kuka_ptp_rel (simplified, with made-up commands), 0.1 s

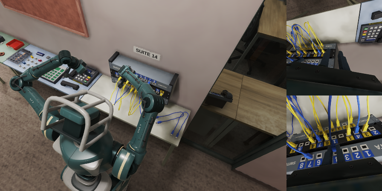R joints 136 3 -123 83 111 -61 71, 545 15 1058, 52 -1 -85, 1 100 0, 14. L joints 145 70 -111 114 110 -87 21, 413 288 1110, 40 -18 -90, 41 91 0, 26. Torso joints 308. Base. Camera -128 -345 1929, 54 23 -81, 44 -90 4

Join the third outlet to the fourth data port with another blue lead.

R: PTP_REL {A1 -0.19, A2 -0.04, A3 -0.01, A4 -0.34, A5 -0.05, A6 -0.03, A7 -0.21}
R: GRIP(0.0)
